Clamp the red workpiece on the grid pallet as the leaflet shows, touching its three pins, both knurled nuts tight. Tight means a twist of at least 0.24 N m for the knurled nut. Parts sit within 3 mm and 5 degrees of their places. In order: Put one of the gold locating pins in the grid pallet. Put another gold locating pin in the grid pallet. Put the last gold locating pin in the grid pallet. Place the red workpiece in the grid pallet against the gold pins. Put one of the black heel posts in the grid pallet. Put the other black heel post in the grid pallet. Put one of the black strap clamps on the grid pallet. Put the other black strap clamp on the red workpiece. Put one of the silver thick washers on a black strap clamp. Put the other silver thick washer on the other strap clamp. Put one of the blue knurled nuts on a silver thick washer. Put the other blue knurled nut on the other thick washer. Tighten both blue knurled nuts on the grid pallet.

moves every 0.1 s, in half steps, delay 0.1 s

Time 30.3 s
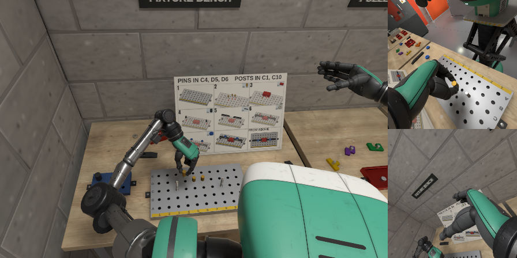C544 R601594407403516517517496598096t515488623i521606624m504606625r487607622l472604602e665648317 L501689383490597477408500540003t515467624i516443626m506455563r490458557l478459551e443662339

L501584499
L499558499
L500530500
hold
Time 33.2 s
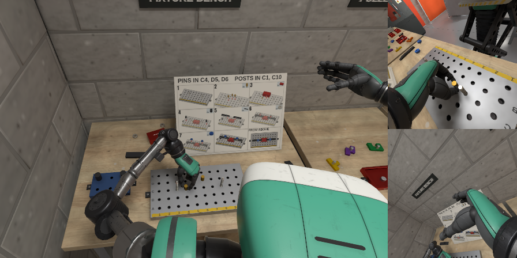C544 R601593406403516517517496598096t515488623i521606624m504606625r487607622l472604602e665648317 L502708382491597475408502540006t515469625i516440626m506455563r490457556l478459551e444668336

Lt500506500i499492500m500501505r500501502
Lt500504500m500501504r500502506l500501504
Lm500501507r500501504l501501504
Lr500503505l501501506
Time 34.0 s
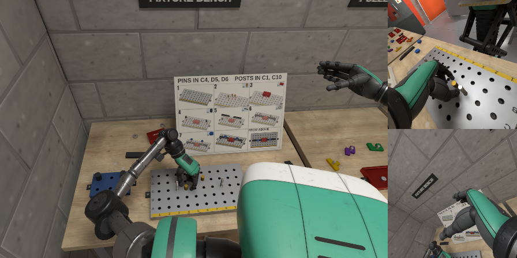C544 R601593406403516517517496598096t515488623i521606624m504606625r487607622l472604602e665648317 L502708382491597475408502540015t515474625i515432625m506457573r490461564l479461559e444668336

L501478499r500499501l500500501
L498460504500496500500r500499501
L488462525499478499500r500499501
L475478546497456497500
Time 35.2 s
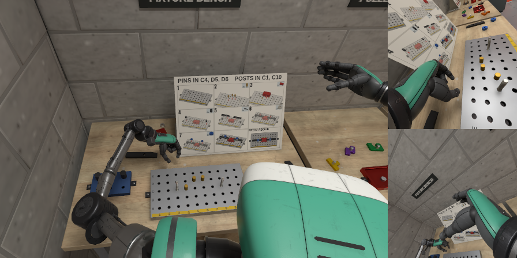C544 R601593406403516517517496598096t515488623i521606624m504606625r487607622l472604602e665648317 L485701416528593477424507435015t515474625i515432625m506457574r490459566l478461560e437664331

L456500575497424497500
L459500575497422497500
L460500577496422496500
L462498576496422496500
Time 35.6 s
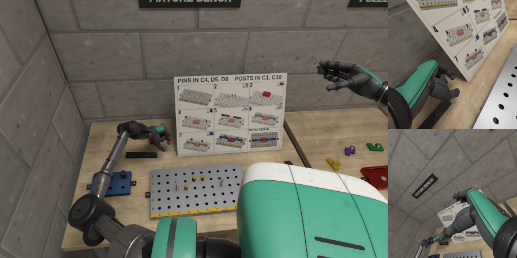C544 R601593406403516517517496598096t515488623i521606624m504606625r487607622l472604602e665648317 L477701432539592492470505405015t515474625i515432625m506457574r490459566l478461560e436663330

L462498576497422497500e507488516
L463498574496424498500e515488524
L466498569496430498500
L470502562497438497500
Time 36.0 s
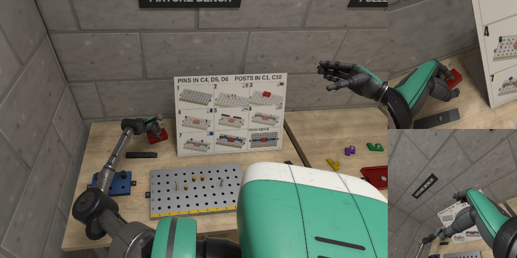C544 R601593406403516517517496598096t515488623i521606624m504606625r487607622l472604602e665648317 L469700448541591510523500403015t515474625i515432625m506457574r490459566l478461560e439661335

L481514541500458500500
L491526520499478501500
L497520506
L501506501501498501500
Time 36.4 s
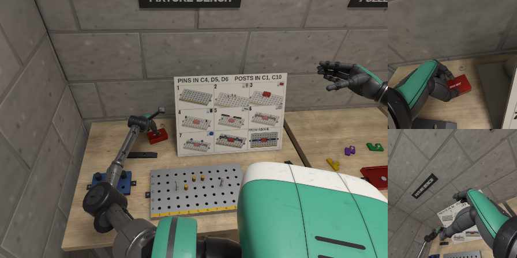C544 R601594407403516517517496598096t515488623i521606624m504606625r487607622l472604602e665648317 L466704454539590517542498409015t515474625i515432625m506457574r490459566l478461560e443662339

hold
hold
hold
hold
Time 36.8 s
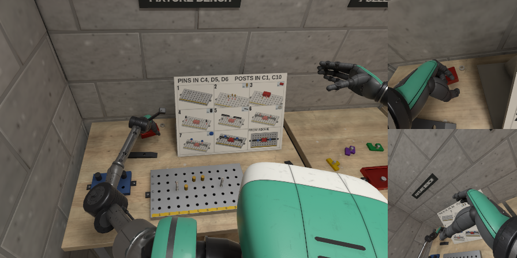C544 R601593406403516517517496598096t515488623i521606624m504606625r487607622l472604602e665648317 L466704454539591518543499409015t515474625i515432625m506457574r490459566l478461560e443662339

hold
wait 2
L487500510t500506500i500494500
L473500521500502500500t500511500i500489500
L458500532500506500500t500516500i500484500
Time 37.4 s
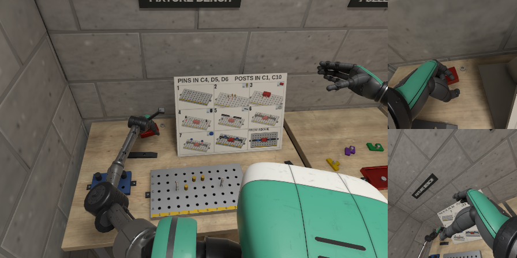C544 R601593406403516517517496598096t515488623i521606624m504606625r487607622l472604602e665648317 L463704456539591517542499409022t515479625i515427625m506457574r490459566l478461560e445662341

L451500536500506500500t500516500i500485500
L457498533500504500500
L470498523500502500500
L484498512
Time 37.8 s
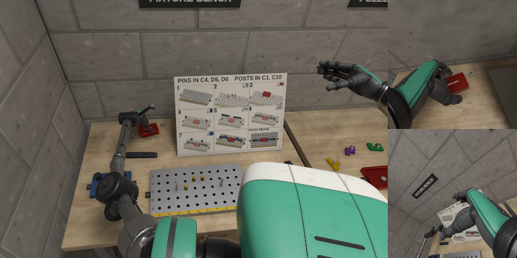C544 R601594407403516517517496598096t515488623i521606624m504606625r487607622l472604602e665648317 L455704463540590515538499408045t515494625i515412625m506457574r490459566l478461560e452658348

L494500503501500501500
hold
L500500500
hold
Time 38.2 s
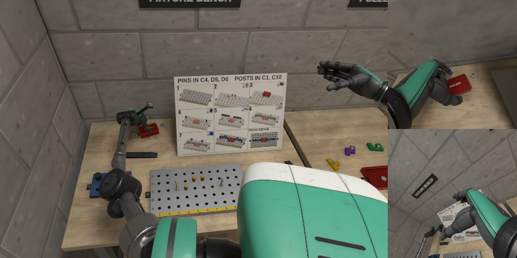C544 R601593406403516517517496598096t515488623i521606624m504606625r487607622l472604602e665648317 L454704463540590516538499408046t515495625i515412625m506457574r490459566l478461560e452658348

hold
L497516508
L495534513
L498542510
L498538504
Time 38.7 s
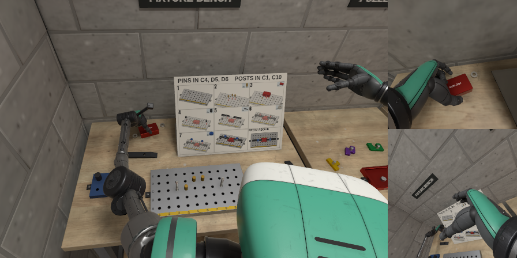C544 R601593406403516517517496598096t515488623i521606624m504606625r487607622l472604602e665648317 L454709465540590516538499408046t515495625i515412625m506457574r490459566l478461560e458657352

L499520501
L500506500
hold
hold
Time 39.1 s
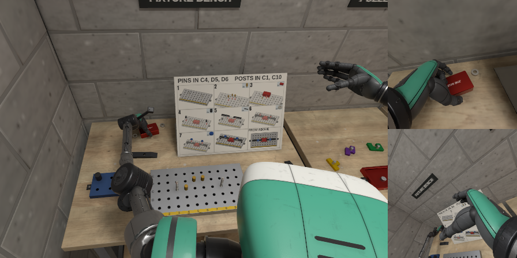C544 R601593406403516517517496598096t515488623i521606624m504606625r487607622l472604602e665648317 L454713465540590516538499408046t515495625i515412625m506457574r490459566l478461560e460657353

Lt500499500i500503500
Lt500496500i500506500
hold
Li500506500
Lt500497500i500505500
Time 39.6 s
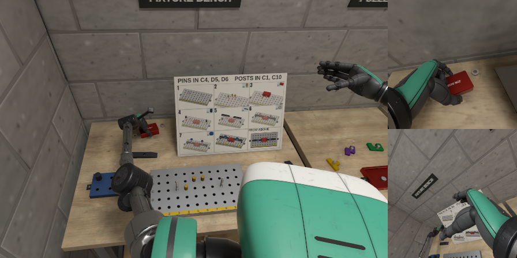C544 R601593407403516517517496598096t515488623i521606624m504606625r487607622l472604602e665648317 L454713466540590516538499408040t515492625i515418625m506457574r490459566l478461560e460657353

Lt500497500i500505500
Lt500497500i500505500
Lt500497500i500499500
Lt500495500i500506500
Lt501483498i502518497m500500498r500500498l501499498
Lt502472495i503529493m500500497r500500497
Lt502469493i503531491m500500497l501500497
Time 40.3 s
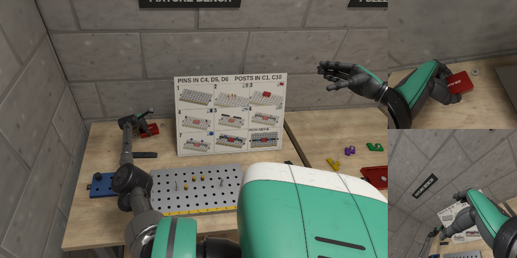C544 R601593407403516517517496598096t515488623i521606624m504606625r487607622l472604602e665648317 L454713466540590516538499408033t515488625i515423625m506457572r490459564l479460558e460657353

Lt502467493i503533491m500500497r500500497l500500497
L499496499i504533491m500500497r500500497
L499492499m500500497l500500498
L500478497m500500497r500500497l501499498
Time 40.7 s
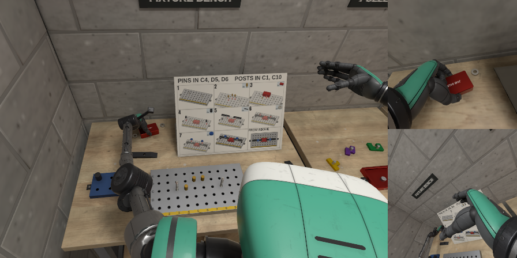C544 R601594407403516517517496598096t515488623i521606624m504606625r487607622l472604602e665648317 L454713465539591516538499408033t514488625i514423625m506457568r490460561l479460555e460658353

L503462492
L509456469500506500500t503467492m500500497r500499497l500499498
L517458442500510500500
L520458423501514499500m500500497r499499498l500500498e410510426
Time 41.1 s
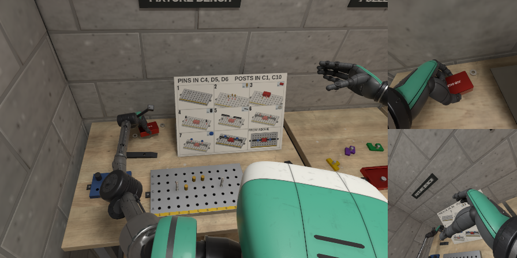C544 R601594407403516517517496599096t515488623i521606624m504606625r487607622l472604602e665648317 L455706459539591514535500406033t514488625i514423625m506457565r491459558l479459553e448661344

L525452407500518497500
L531450393499522499500
L535446389499522499500m500498499r500499499l500499499
L536448393500522497500
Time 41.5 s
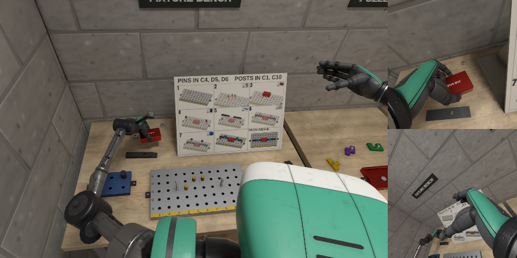C544 R601593407403516517517496599096t515488623i521606624m504606625r487607622l472604602e665648317 L461696438541591510523500403033t514488624i514423625m506456563r490458557l479459552e431658326

L545452405499522496500
L560460426497518497500
L582472458499510499500
L597484482
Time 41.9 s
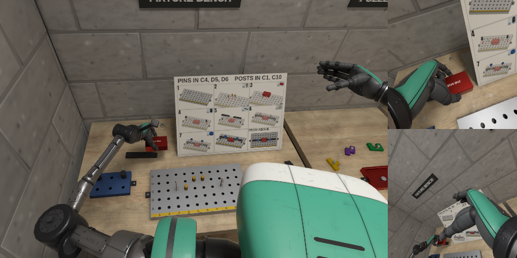C544 R601593406403516517517496599096t515488623i521606624m504606625r487607622l472604602e665648317 L474689422542591505512500401034t514488624i514423625m506455563r490458556l478458551e424652316

L603490501499502499500
L593494508e530524546
L572496509
L545496504
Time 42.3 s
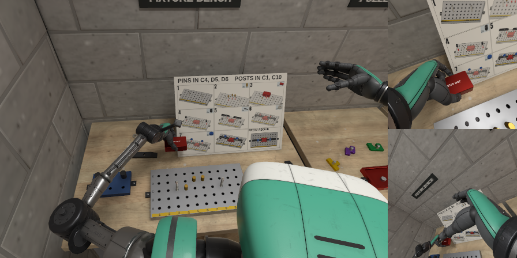C544 R601594407403516517517496598096t515488623i521606624m504606625r487607622l472604602e665648317 L493688423542591504511499401033t514488624i514423625m506455563r490458556l478458551e430657324

L520494500
L504496499
hold
hold
B497501500
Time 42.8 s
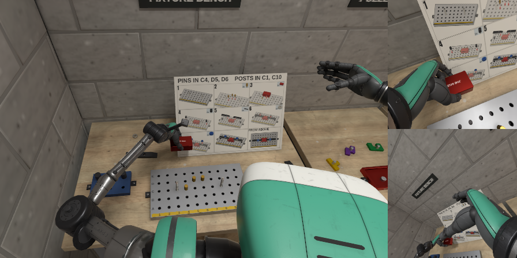C544 R601593407403516517517496598096t515488623i521606624m504606625r487607622l472604602e665648317 L495688423542590504511499401034t514488624i514423625m506455563r490458556l478458551e431658326

B486502500
B471504500
B458506501
B453506501
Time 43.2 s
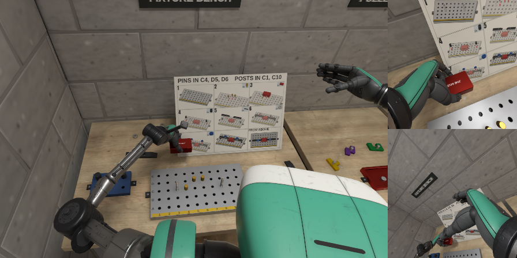C544 R600595401403516517517497599096t515488623i521606624m504606625r487607622l472604602e663648307 L494689417542591503511498401033t514487624i514423625m506455563r490458556l478458551e429658315

B457505501
B470504501
hold
hold
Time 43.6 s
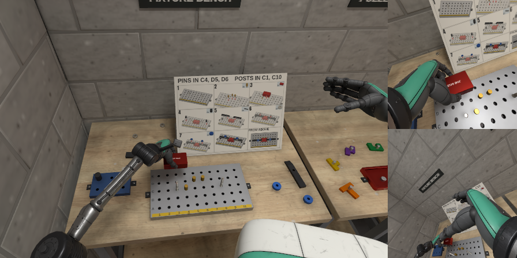C544 R595592380403516517517495598096t515488623i521606624m504606625r487607622l472604602e660648294 L490687398543590505512500401034t514488624i514423625m506455563r490458556l478458551e426658302

hold
Lt502468493i505533490r500499499
hold
hold
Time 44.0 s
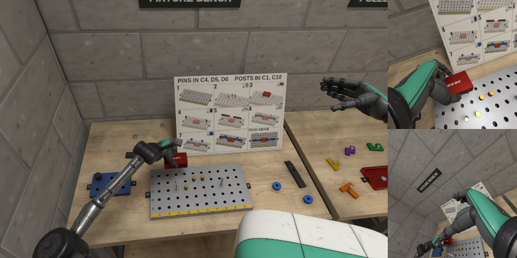C544 R596594385403516517516497599096t515488623i521606624m504606625r487607622l472604602e660648295 L490689401542590504511499401034t514488624i514423625m506455563r490457556l478458551e426658302

hold
hold
hold
hold
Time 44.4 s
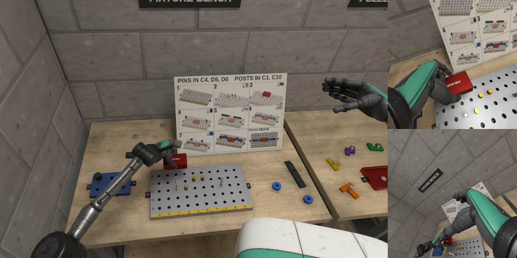C544 R596594384403516517517496599096t515488623i521606624m504606625r487607622l472604602e660648295 L490688400542590504511499401034t514488624i514423625m506455563r490457556l478458551e426658302

L500492494
L504482493
L514476489
L540488473
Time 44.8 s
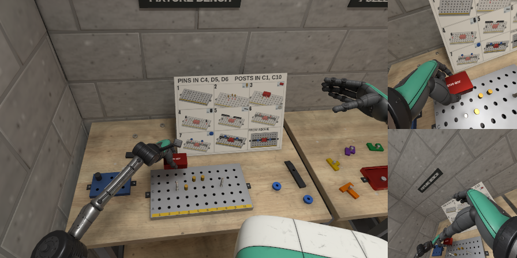C544 R596593383403516517516496599096t515488623i521606624m504606625r487607622l472604602e660648295 L491687399542590504512499401034t514488624i514423625m506455563r490457556l478458551e426658302

L566506453
L586518440
L591520436
L578526445
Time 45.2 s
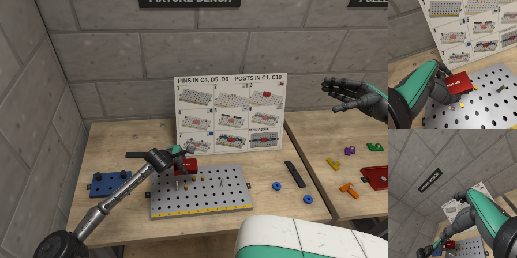C544 R596594384403516517516496599096t515488623i521606624m504606625r487607622l472604602e660648295 L505689390542591504512499401034t513488624i514423625m506455563r490457556l478458551e428662303

L559534457
L532536478
L510536490
L499520499
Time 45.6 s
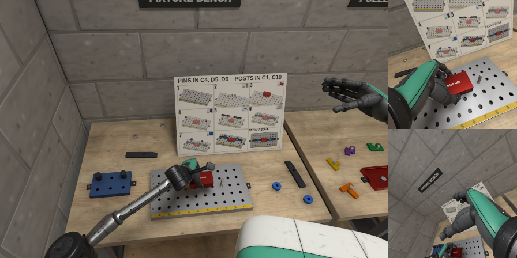C544 R596594384403516517517496599096t515488623i521606624m504606625r487607622l472604602e660648295 L515696383542591504512499401034t513488624i514423625m506455563r490457556l478458551e431666303

L499506499
hold
hold
L500502503501500499500
L498508504502498496500
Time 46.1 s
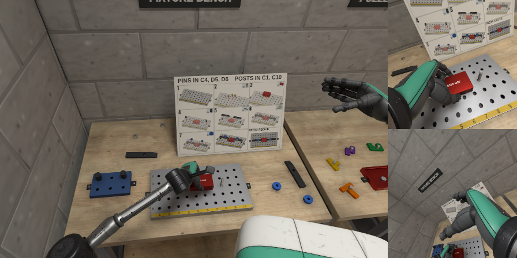C544 R596593384403516517517496599096t515488623i521606624m504606625r487607622l472604602e660648295 L515698383542590504512499401034t513488624i514423625m506455563r490457556l478458551e430667303

L500512503
L500512500500498500500
L500516497t505467493
L500518497
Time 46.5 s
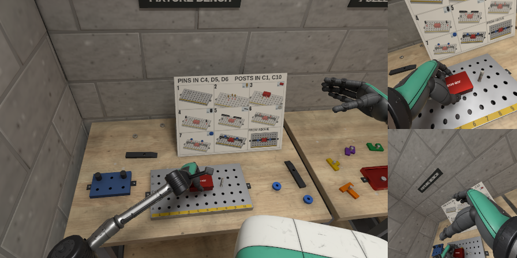C544 R596594384403516517517496599096t515488623i521606624m504606625r487607622l472604602e660648295 L515701383544590505513500401033t513488624i514423625m506455563r490457556l478458551e431668302

L499518499
L500518500
L499514499e499498499
L499508499
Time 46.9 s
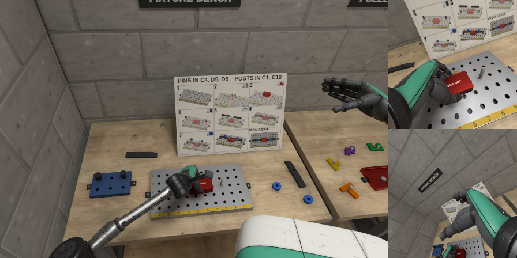C544 R596593384403516517517496599096t515488623i521606624m504606625r487607622l472604602e660648295 L515706383544590505513499401034t515488624i514423625m506455563r490457556l478458551e431669301

L497500503
L496500504500498500500
L493498504t502467492
L494498503
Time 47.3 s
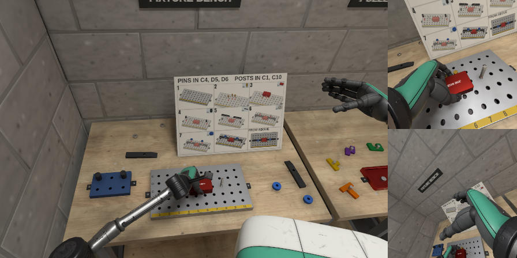C544 R596593384403516517517496599096t515488623i521606624m504606625r487607622l472604602e660648295 L515707384543590506514500401034t515488624i514423625m506455563r490457556l478458551e431669301

hold
hold
L499498501500502500500
L499498501500506500500
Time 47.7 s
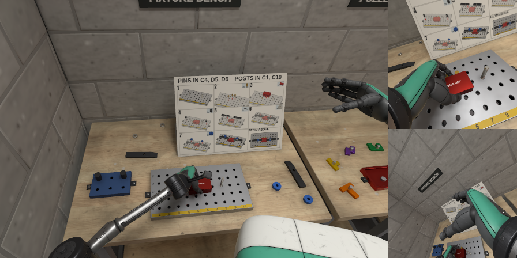C544 R596593384403516517517496599096t515488623i521606624m504606625r487607622l472604602e660648295 L514707384543590506514500401034t515488624i514423625m506455563r490457556l478458551e431669301

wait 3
L499500501t501483498i502517497
Lt499500500i500501500
Lt500501500i500499500
L499498501t500501500i500498500
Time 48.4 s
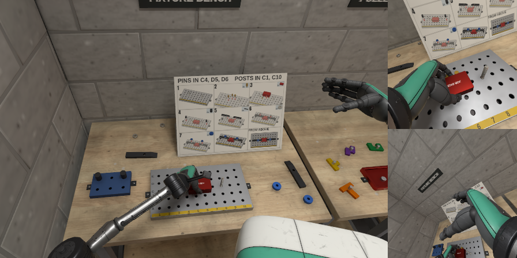C544 R596593383403516517517496599096t515488623i521606624m504606625r487607622l472604602e660648295 L514707384544590505511500401036t515490624i514423625m506455563r490457556l478458551e431668301

L499478499t500501500i500498500
L499454499t500501500i500497500
L493434498501498499500t500505500i500492500m500501504r500501504l500500502
L477430499500496497500t500504500i500492500m500501506r500501503l500501503
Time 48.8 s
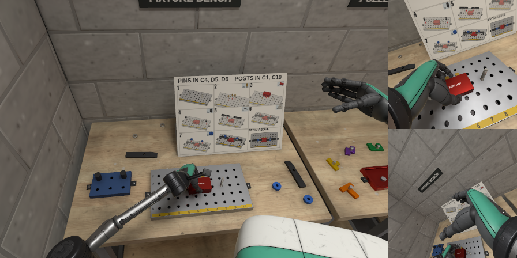C544 R596593384403516517517496599096t515488623i521606624m504606625r487607622l472604602e660648295 L514700384544590505511500401039t515492624i514420625m506455563r490457556l478458551e430666302

L435454501503486492500t500502500r500502507l501503504
L394486502509474486500m500500506r500501504l501502505
L370508500512468483500m500500505l500500503
L366514501510468482500t500499500i501500500m500501505r500500502l500500503
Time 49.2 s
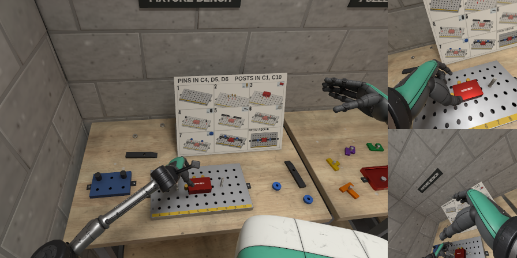C544 R596594384403516517516496599096t515488623i521606624m504606625r487607622l472604602e660648295 L498693385549586515525503403045t515495624i514413625m506456570r490459562l479461556e419655289

L367514503509470483500r500500502
L368514501510470485500l500500502
L368514501510468485500r500500502l500500502
L368516501509468483500
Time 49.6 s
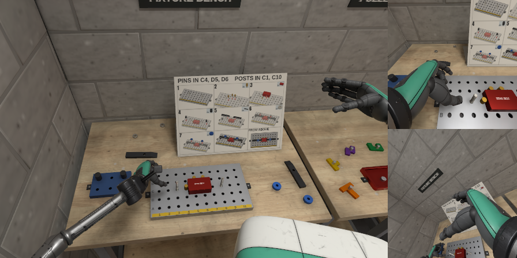C544 R596593384403516517516496599096t515488623i521606624m504606625r487607622l472604602e660648295 L470696386553578533547506412044t515494624i515413626m506457574r490459564l478461559e413635277

L368516501510468482500
L366516501510468482500r500501501
L366514501510466482500
L374514501509468483500
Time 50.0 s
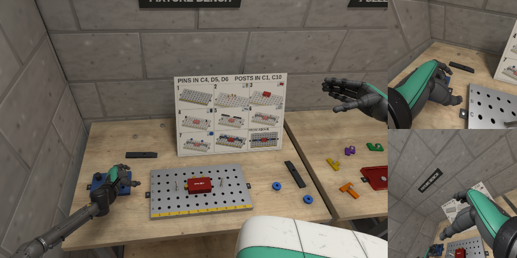C544 R596593384403516517517496599096t515488623i521606624m504606625r487607622l472604602e660648295 L442699387553568551566505425044t515494624i515413626m506457574r490460566l478461560e413628272

L404512501507474487500e497518486
L431510500506482492500e497524489
Re500502500 L446506502504486493500e497528486
Re500500500 L448506500504486493500e499528484
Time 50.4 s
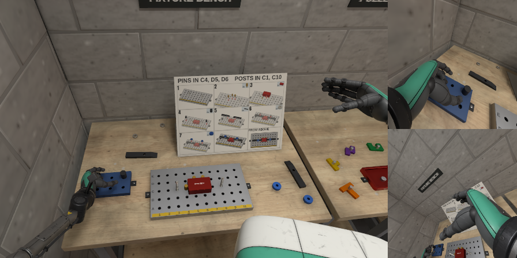C544 R596594384403516517517496599096t515488623i521606624m504606625r487607622l472604602e660648295 L423701388549561562578502437044t515494624i515413626m506457574r490460566l478461560e413632269

Re500498500 L450506500504486493500e499528487
Re500500500 L453508500503488494500e500526492
L470504501503492497500e502516496
L489502500501496499500e503508497
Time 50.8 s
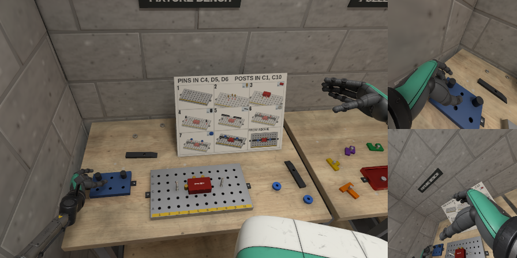C544 R596593384403516517517496599096t515488623i521606624m504606625r487607622l472604602e660648295 L413702389546557568583500444044t515494624i515413626m506457574r490460566l478461560e413637267

hold
L500498500
Lt500499500i500501500
Lt500494500i500507500
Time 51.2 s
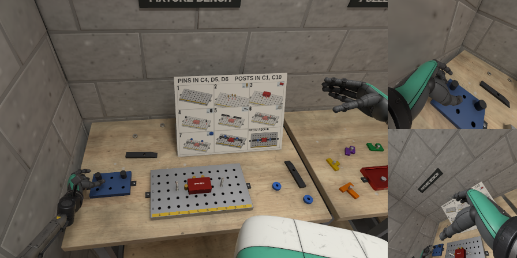C544 R596593384403516517517496599096t515488623i521606624m504606625r487607622l472604602e660648295 L412702389546557569583500445044t515494624i515413625m506457574r490460566l478461560e413637267

Lt500489500i500512500
Lt500489500i500512500
Lt500490500i500505500
Lt500501500i500502500
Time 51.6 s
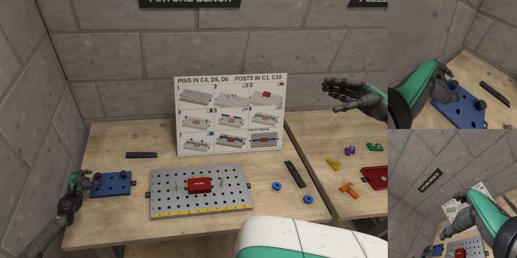C544 R596593384403516517517496599096t515488623i521606624m504606625r487607622l472604602e660648295 L412702389546557569583500445027t515483625i515425626m506457574r490460566l478461560e413637267

Lt501492499i501511498m500500499r500500499l501500499
Lt500499500i500502500m500499500r499500500l501500500
Lt500494499i500506499l500500499
Lt500501500i499496501r500500501l500501500
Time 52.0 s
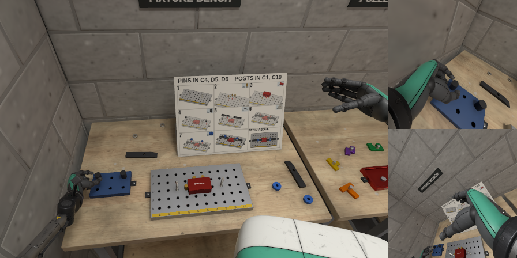C544 R596593384403516517517496599096t515488623i521606624m504606625r487607622l472604602e660648295 L412702389546557569583500445020t515478624i515430625m507456574r490460566l478461559e413637267

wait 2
L500500500
L500506508l500499500
L498514518
L498518524
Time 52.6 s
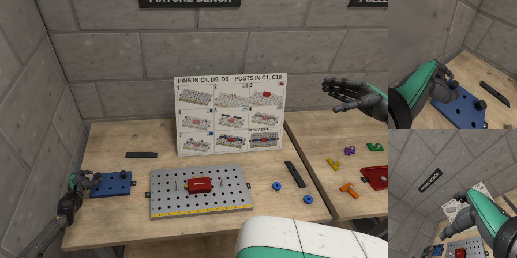C544 R596593383403516517517496599096t515488623i521606624m504606625r487607622l472604602e660648295 L412703390546557569583500445023t515480624i515428626m507456574r490460566l479461559e413638269

L498520518
L498518507
L500508500
hold
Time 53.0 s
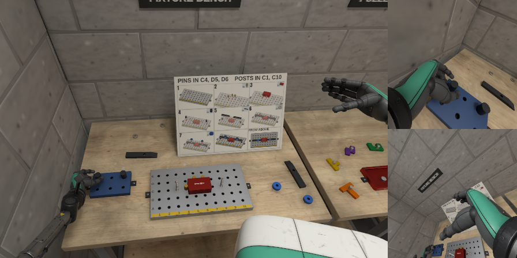C544 R596594384403516517517496599096t515488623i521606624m504606625r487607622l472604602e660648295 L411707393545557569583500445023t515480624i515428626m507456574r490460566l478461559e413642271

hold
hold
L498498504490500507500
L497496506481498512500
